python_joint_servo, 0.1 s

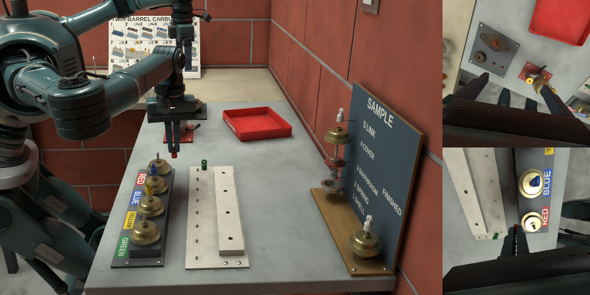R joints 96 73 -90 129 -86 92 -27, 348 -281 96, 2 1 -100, -99 12 -2, 4. L joints 109 31 -91 92 -73 98 -118, 466 120 205, 0 0 -100, 0 -100 0, 110. Torso joints 340. Base. Camera 186 -1189 504, 27 87 -41, 96 -29 0
right.servo_j([1.673, 1.273, -1.577, 2.246, -1.501, 1.608, -0.479])
right.gripper.move(0.004)
left.servo_j([1.902, 0.545, -1.585, 1.611, -1.279, 1.716, -2.056])
left.gripper.move(0.110)
torso.move(0.340)
base.move(0.000, 0.000, 0.000)

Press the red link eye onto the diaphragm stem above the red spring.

right.servo_j([1.701, 1.354, -1.540, 2.346, -1.439, 1.651, -0.337])
right.gripper.move(0.000)
